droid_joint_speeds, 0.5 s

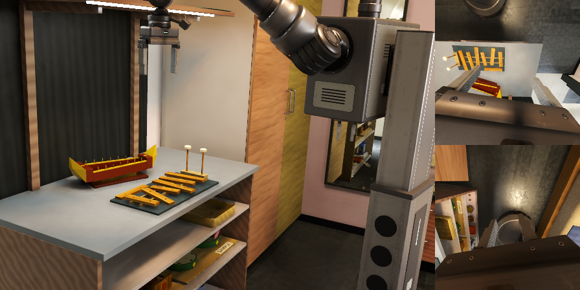R joints 98 86 -122 125 -69 -13 3, 297 -501 172, 0 0 -100, -83 -55 0, 44. L joints -39 138 44 101 -76 34 139, 497 392 467, 0 0 -100, 0 100 0, 110. Torso joints 777. Base. Camera -506 1323 588, 62 -75 -24, -76 -65 5

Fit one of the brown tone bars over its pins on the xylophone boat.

[0.00, 0.00, 0.00, 0.01, 0.00, 0.00, 0.01, 0.60, 0.00, -0.01, 0.00, 0.00, 0.00, 0.00, -0.01, 0.00, 0.000, 0.000, 0.000, 0.088]
